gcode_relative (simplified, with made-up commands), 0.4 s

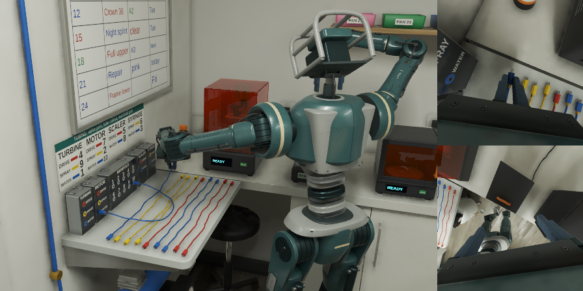R 334 -250 427, 0 0 -100, 0 -100 0, 110. L 638 331 55, 43 -26 -87, -53 -85 -1, 12. Base. Camera -1064 913 773, 85 -41 -33, -42 -91 2

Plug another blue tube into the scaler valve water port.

T2 G91 G1 X-18.7 Y20.3 Z39.8 A0.0 B0.2 C24.4 S0.0
